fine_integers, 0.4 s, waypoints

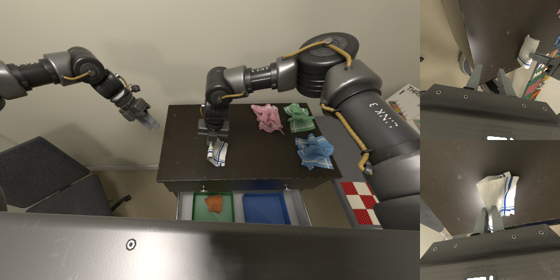R 481 13 478, 0 7 -100, 0 -100 -7, 10. L 516 254 530, -13 -49 -86, -22 -84 50, 35. Base. Camera 120 4 1051, 54 2 -84, 4 -100 0
48091,1346,47762,-30693,64,-28,1021,51561,25375,52998,25949,-3381,-927,3498,0,0,0

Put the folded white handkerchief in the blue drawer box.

44961,-96,51910,-29001,-485,-810,50,51566,25345,53000,25956,-3383,-928,3498,16,0,1
